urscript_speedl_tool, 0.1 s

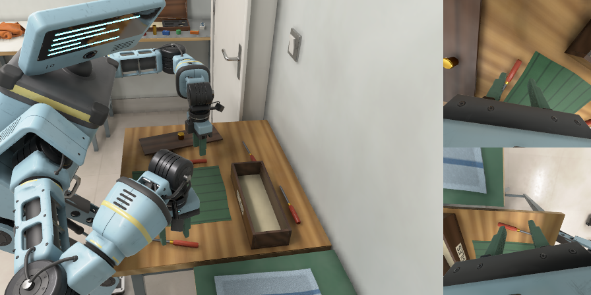R -92 671 561, -1 100 2, -90 0 -44, 47. L -53 713 982, 0 100 0, 43 0 -90, 46. Base. Camera 787, 2 59 81, 100 -3 0

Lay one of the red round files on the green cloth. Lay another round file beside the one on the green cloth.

speedl(in_tool([-0.054, -0.103, 0.094, -0.02, 0.05, -1.85]), a=5) # right
rq_move(146) # right
speedl(in_tool([-0.004, -0.013, 0.110, 0.01, 0.00, 0.61]), a=5) # left
rq_move(148) # left
set_base([0.000, 0.000, 0.00])
